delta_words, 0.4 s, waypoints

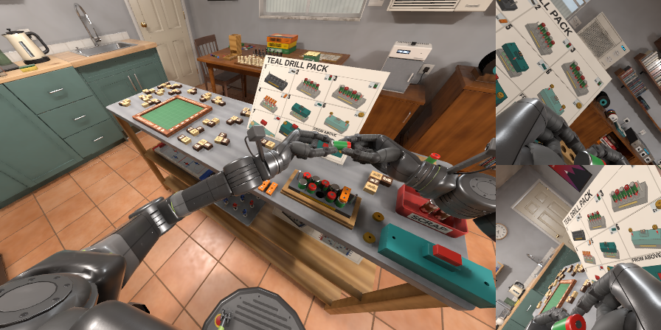R 223 265 299, -99 0 15, 15 0 99, 8, tips 16 31 124, 16 63 126, 6 45 63, -10 43 56, -22 41 51. L 186 264 305, 99 0 -14, -14 0 -99, 7, tips 15 -31 124, 15 -62 125, 7 -44 66, -10 -41 58, -21 -40 53. Base. Head 18 40. Camera 416, -3 73 68, 100 4 0

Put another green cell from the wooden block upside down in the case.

R right 0 tipright 1 open 6t500494500i500505500m500500501r500500500l501499501 L left 1 close 7t502482494i503515495m500499497r500500499l500500500 B500499501
